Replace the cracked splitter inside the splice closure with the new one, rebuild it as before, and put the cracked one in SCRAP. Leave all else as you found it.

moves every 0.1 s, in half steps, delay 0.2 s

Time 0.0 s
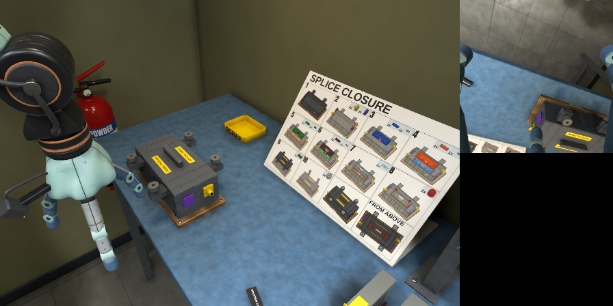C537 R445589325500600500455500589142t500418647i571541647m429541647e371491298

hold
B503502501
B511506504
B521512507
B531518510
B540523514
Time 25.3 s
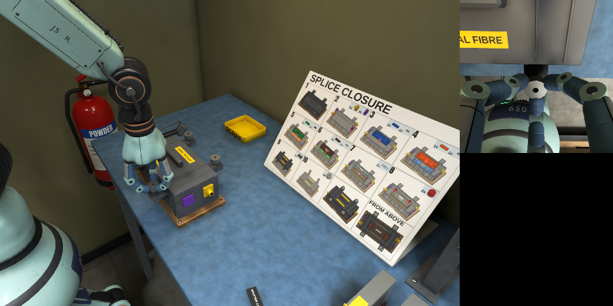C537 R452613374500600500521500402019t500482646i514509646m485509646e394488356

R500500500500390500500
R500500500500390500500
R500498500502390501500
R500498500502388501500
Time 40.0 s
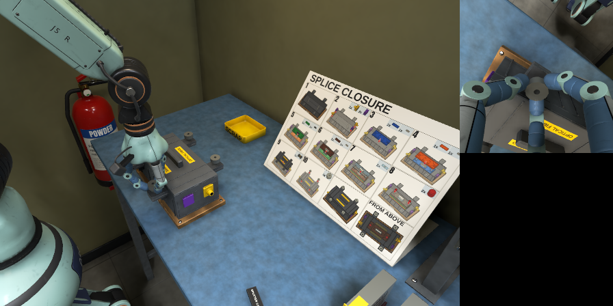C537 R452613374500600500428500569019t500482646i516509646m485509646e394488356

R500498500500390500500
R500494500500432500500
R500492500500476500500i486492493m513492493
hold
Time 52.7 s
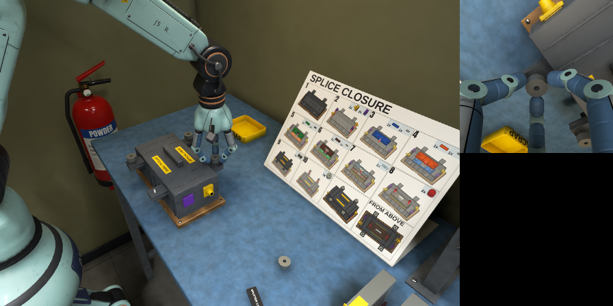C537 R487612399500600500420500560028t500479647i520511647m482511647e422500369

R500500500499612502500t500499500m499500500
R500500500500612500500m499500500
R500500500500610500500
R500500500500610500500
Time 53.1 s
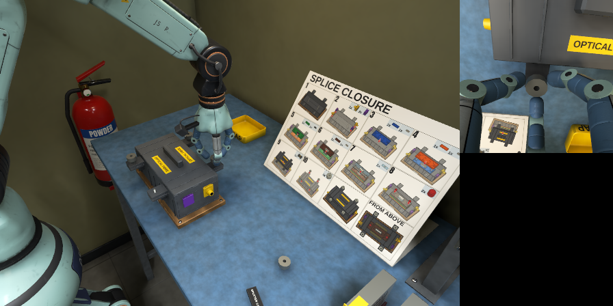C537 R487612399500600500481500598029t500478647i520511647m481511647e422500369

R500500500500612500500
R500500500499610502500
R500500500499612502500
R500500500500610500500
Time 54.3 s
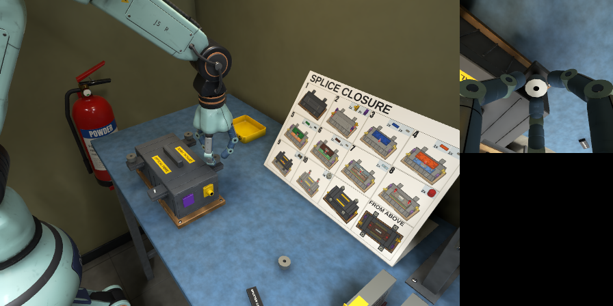C537 R487612399499600500573501432030t500477647i520511647m480511647e422500369

R500500500500610500500
R500500500500612500500
R500500500500608500500
R500500500499608502500
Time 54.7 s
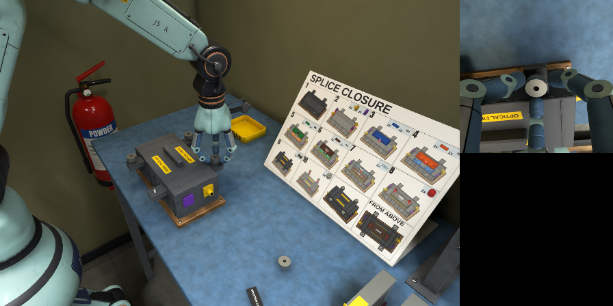C537 R487612399500600500486500401030t500477647i520511647m480511647e422500369

R500500500499602502500
R500500500498566499500
hold
hold
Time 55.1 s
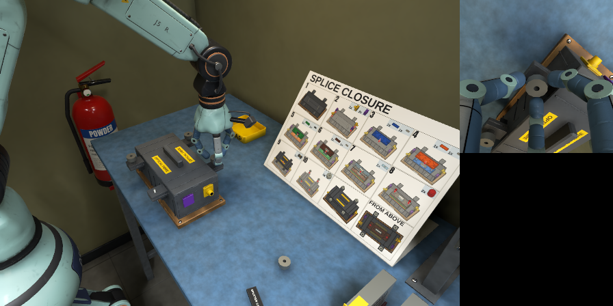C537 R487612399499600500422500438030t500477647i520511647m480511647e422500369

hold
R500502500t500505500i495498500m505497500
R500504500
R500504500t500505500i495498500m505497500
R500502500502492501500t500499500i495497500m501500500
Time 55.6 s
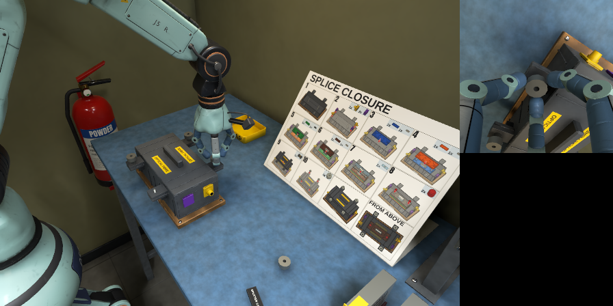C537 R487613399500600500419500441025t500480647i518510647m482510647e422500369

R500502500502454501500t500504498i495497497m506497497
R500502500500412500500t500508496i490494494m511494494
R500500500500394500500t500511495i489493493m513493493
R500500500500390500500t500511495i488492493m514493493
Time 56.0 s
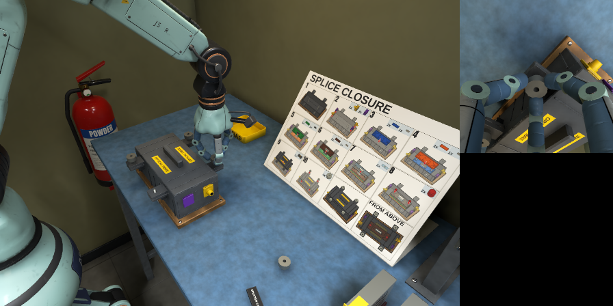C537 R487613399500600500436500423021t500481647i515509647m484509647e423500369

R500500500501388498500m514493493
R500498500503390499500
R500498500502388501500
R500500500500390500500
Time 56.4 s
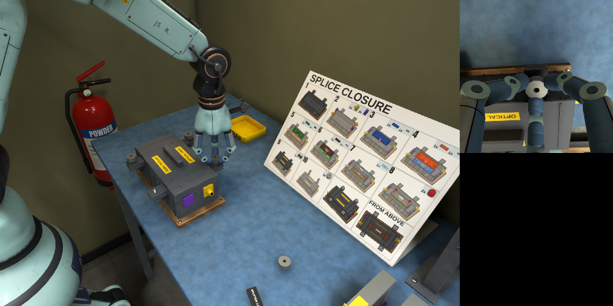C537 R487613399500600500503500400020t500482646i515509646m484508646e423500369

R500500500501390498500
R500498500501388498500
R501498498500388500500
R500500500500392500500
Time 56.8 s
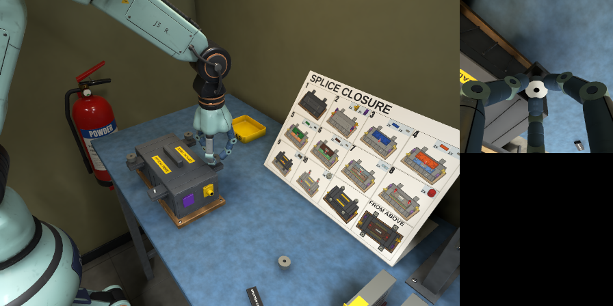C537 R487613399500600500583500444020t500482646i515509646m484508646e423500369

R500498500502392501500
R500498500502388501500i488491494m515494493
R500500500500390500500
R500498500501390498500
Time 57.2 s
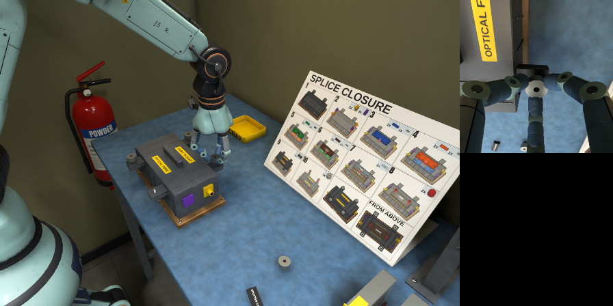C537 R487613399499600500597501524020t500482646i515509646m484508646e422500369

R500498500501390498500
R500500500500390500500
R500500500500390500500
R500498500500390500500
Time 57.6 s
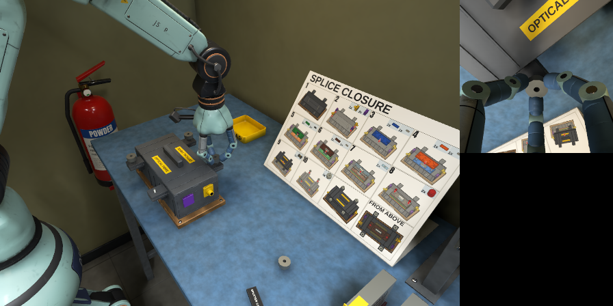C537 R487613399500600500547500588020t500482646i516509647m485508646e422500369

R500498500500390500500
R500500500500388500500
R500500500502390501500
R500498500502390501500
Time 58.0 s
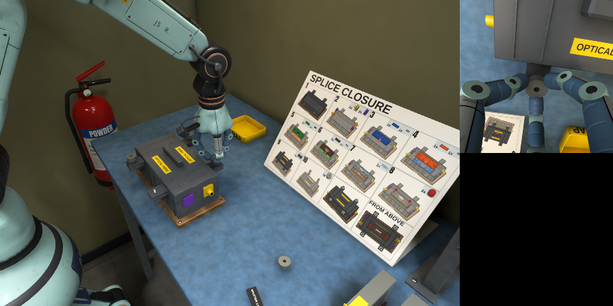C537 R487613399500600500465500594020t500482646i516509647m485508646e422500369

R500498500501388498500
R500500500501390498500i487491492m514493493
R500498500501388498500
R500498500500398500500
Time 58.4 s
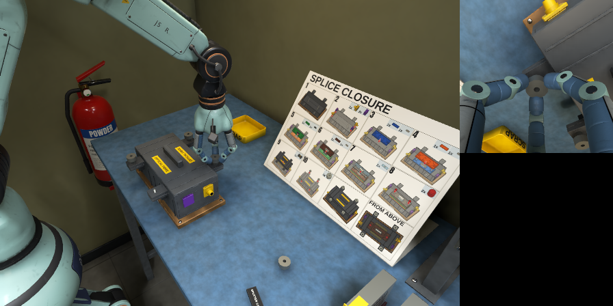C537 R487613399500600500407500537020t500482646i516509647m485509646e423500369

R500500500500436500500
R500500500500478500500
hold
hold
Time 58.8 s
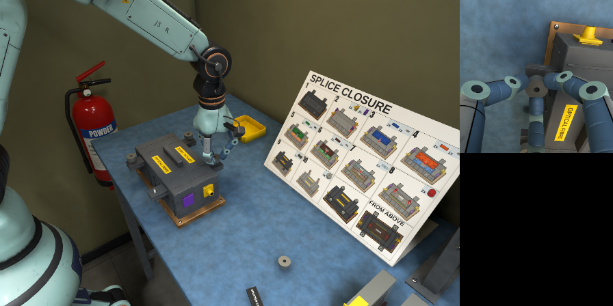C537 R487613399500600500402500478020t500482646i516508646m485508646e423500369

R500498500t500505498i494495497m507497497
R500496500500508500500t500499500i499500500m501500500
R500498500500546500500t500498500i502501500m498501500
R500498500500588500500t500497500i503502500m497502500
R500498500500608500500t500497500
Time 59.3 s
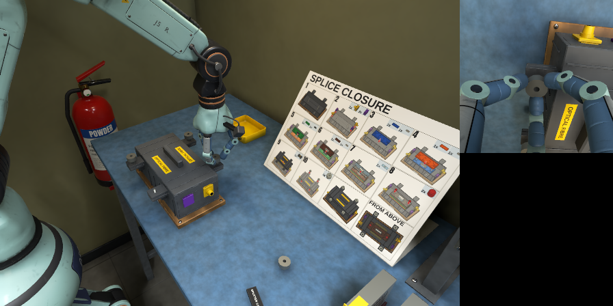C537 R487613399500600500401500485022t500480646i517509647m484509647e422500369

R500500500500610500500t500499500
R500500500499610502500m498501500
R500500500499612502500t500499500i501501500
R500500500497612501500t500499500
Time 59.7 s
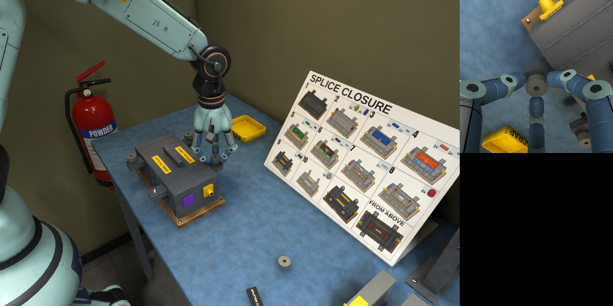C537 R487612399500600501420500560028t500478646i519511647m481511647e422500369

R500500500497610501500
R500500500500610500500
R500500500500612500500
R500500500500610500500
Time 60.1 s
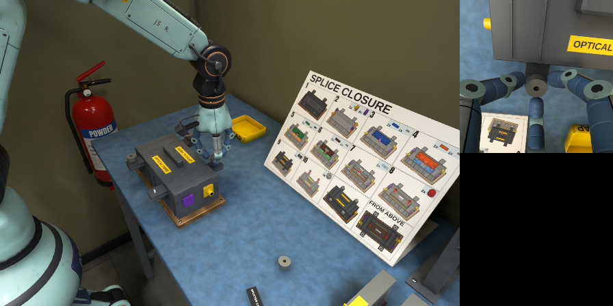C537 R487612399500600500492500600030t500477646i520511647m480512647e422500369

R500500500500610500500
R500500500499612502500
R500500500499612502500
R500500500500608500500
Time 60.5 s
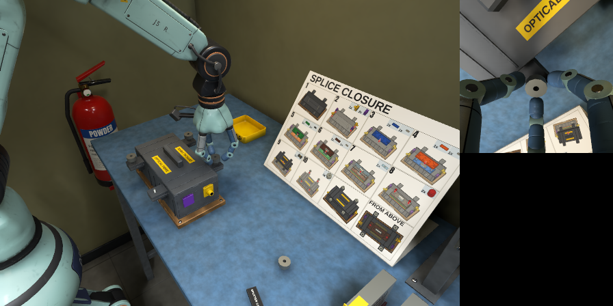C537 R487612399500600500569500573030t500477646i520511647m480512647e422500369

R500500500500608500500
R500500500500610500500
R500500500497610501500
R500500500499612502500
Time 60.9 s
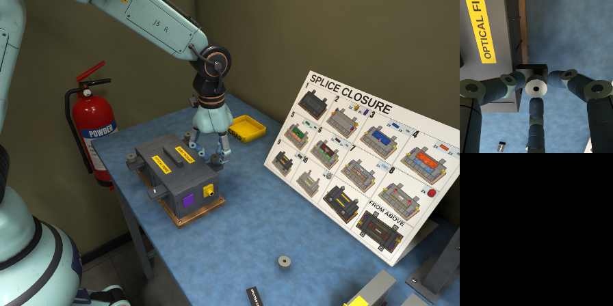C537 R487612399500600500600500498030t500477646i520511647m480512647e422500369

R500500500500612500500
R501500498498610499500
R500500500498610499500
R500500500500612500500
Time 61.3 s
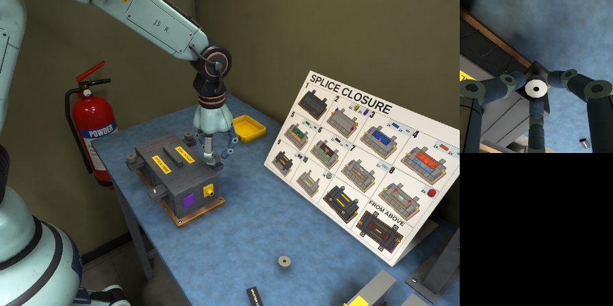C537 R487612399500600500565500424030t500477646i520511647m480512647e422500369

R500500500500612500500
R500500500500610500500
R500500500499610502500
R500500500499610502500
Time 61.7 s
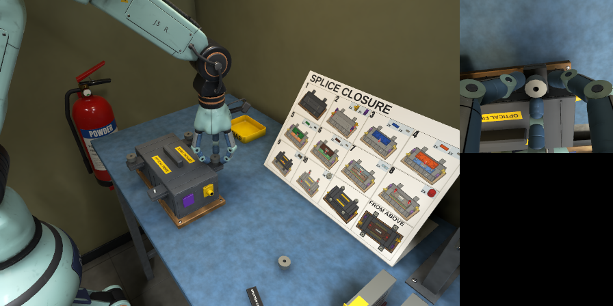C537 R487612399500600500486500401030t500477646i520511647m480512647e422500369

R500500500498602499500
R500500500498562499500
R500500500500522500500
hold
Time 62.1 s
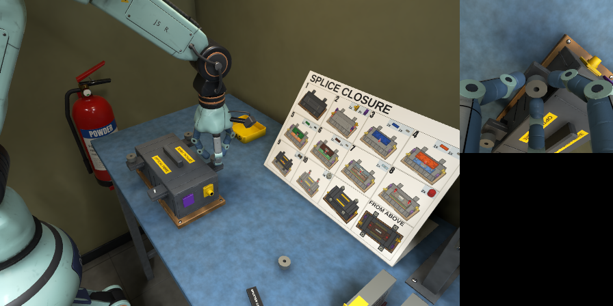C537 R487612399500600500422500438030t500477646i520511647m480512647e422500369

hold
R500502500t500504501i495497500m505497500
R499504502
Rt500505500i495497500m505497500
R500502500500492500500t500506499i499500499m501499499
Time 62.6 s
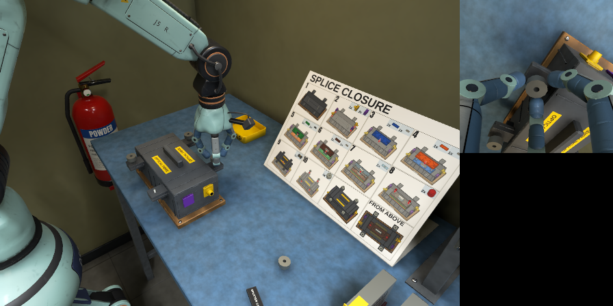C537 R487612399500600500419500441030t500477646i520511647m480512647e422500369

R500502500500454500500t500502499i497499499m502499499
R500502500500412500500t500505497i492495496m508496496
R500500500500392500500t500509496i487491494m514493494
R500500500502390501500t500512495i485490492m517491492
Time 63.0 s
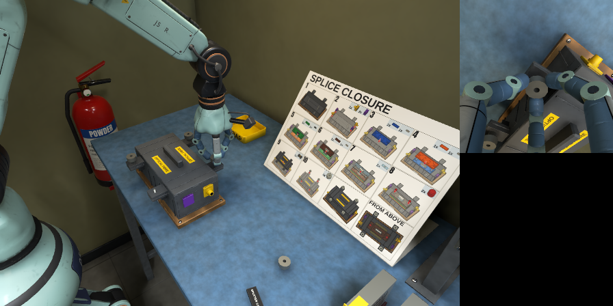C537 R487613399500600500429500430022t500482647i517511647m483510647e423500369

R500500500502390501500m516492492
R500500500501390498500i486490492
R500500500501388498500
R500500500500388500500
